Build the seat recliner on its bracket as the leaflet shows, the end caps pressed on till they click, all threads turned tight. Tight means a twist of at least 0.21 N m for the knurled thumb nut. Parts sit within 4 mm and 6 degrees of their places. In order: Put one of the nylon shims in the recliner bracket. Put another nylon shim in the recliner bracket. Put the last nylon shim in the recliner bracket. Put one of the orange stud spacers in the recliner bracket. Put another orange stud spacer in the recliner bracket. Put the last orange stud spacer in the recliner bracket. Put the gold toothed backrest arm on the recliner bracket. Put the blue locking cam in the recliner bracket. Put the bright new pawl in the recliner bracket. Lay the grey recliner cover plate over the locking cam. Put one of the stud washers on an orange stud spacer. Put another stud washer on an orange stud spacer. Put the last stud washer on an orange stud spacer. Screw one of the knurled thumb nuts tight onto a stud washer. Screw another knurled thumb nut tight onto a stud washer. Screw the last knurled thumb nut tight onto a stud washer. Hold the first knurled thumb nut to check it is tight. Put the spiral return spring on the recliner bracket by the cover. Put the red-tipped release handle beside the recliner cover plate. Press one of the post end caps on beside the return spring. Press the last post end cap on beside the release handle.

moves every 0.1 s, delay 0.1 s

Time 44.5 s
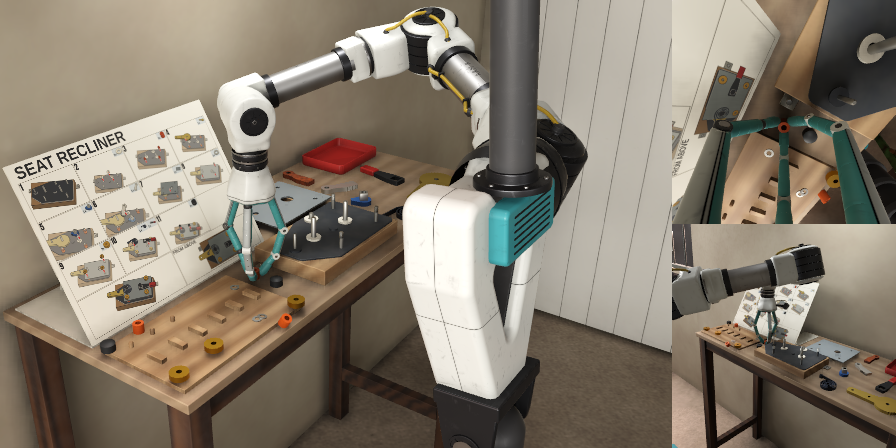C526 R466673556500600501582500442012t500488698i510505699m489507700e542578594

R502482499m518489492
R509470502500498500500
R519461506500496500500i483492493
R533457511500493500500
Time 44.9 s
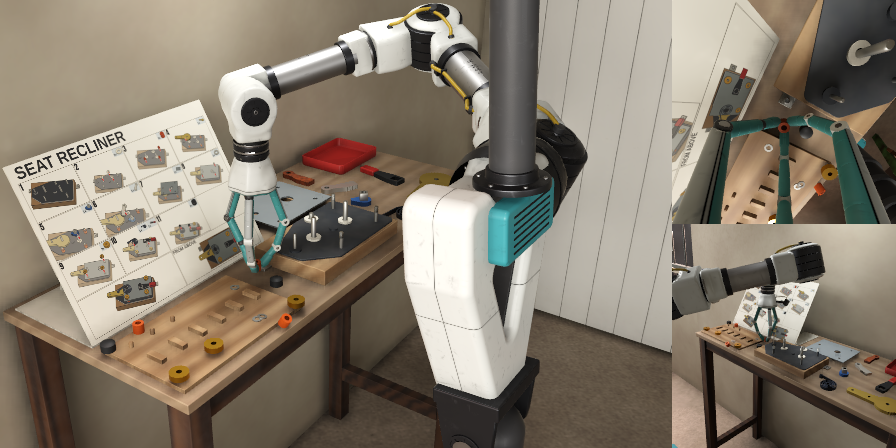C526 R468666556500600500583500444012t500488698i510505699m489507699e546575594

R546460517500491500500e555490510
R556468520500489500500
R561476522500488500500
R563486523500488499500i483493494m517488492
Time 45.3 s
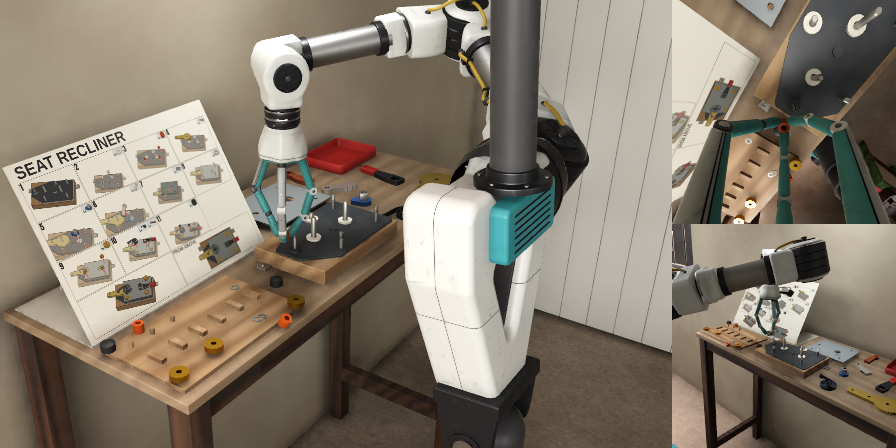C526 R484655562499600501588501453012t500488698i510505699m489507699e565573597

R561492522500488499500
R551496518501490499500
R539498513501492499500
R523499507
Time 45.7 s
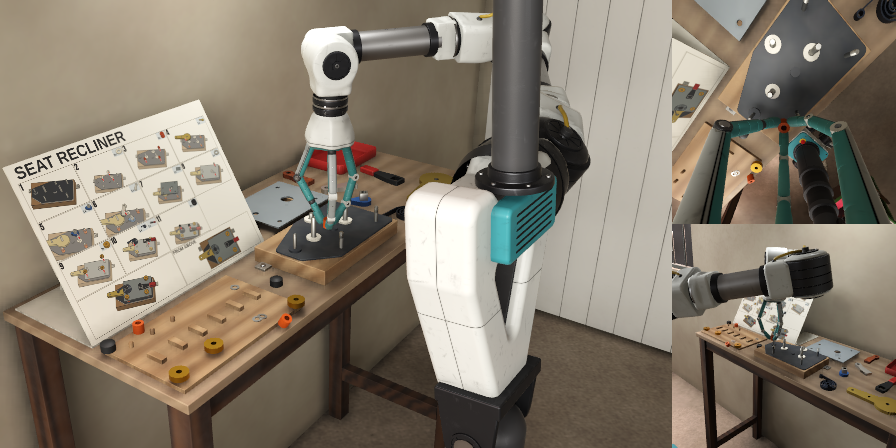C526 R501653569499600501593501464012t500488698i510506699m489506700e585579598

R512499503
R504499500
hold
hold
R500505499498500498500
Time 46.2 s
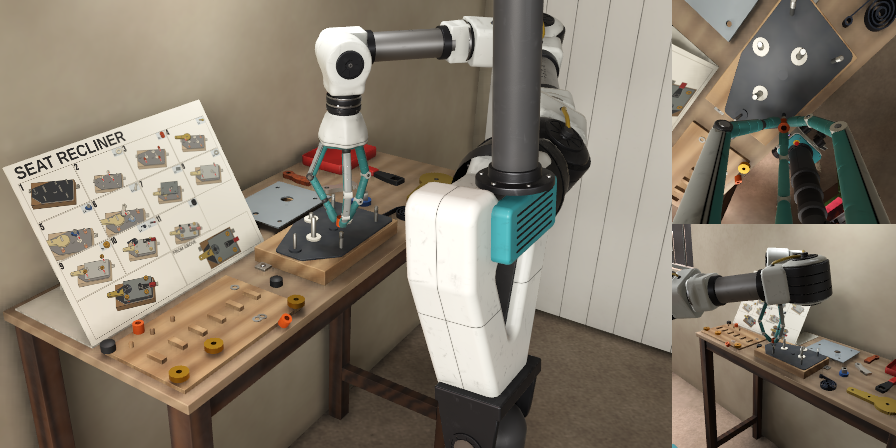C526 R504653570500600501594500466012t500488698i510506699m489506700e588580598

R500510500497500497500e500503501
R500513500497500497500e499504501
R500513500t500510497i483494493m518489492e501504501
R500516499e501505501
